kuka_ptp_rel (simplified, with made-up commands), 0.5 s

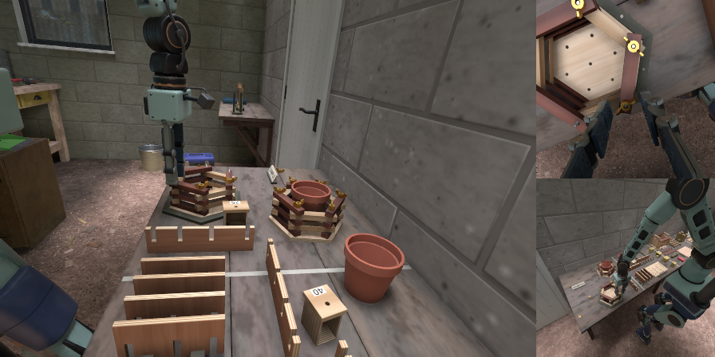R joints -61 42 -7 119 14 19 51, 267 338 99, 1 0 -100, -15 -99 0, 38. Torso joints 364. Base. Camera 379 -252 334, 16 91 -38, 99 -14 8

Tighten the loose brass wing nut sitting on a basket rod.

PTP_REL {A1 9.96, A2 -0.19, A3 11.47, A4 0.26, A5 -23.12, A6 -0.55, A7 -37.33}
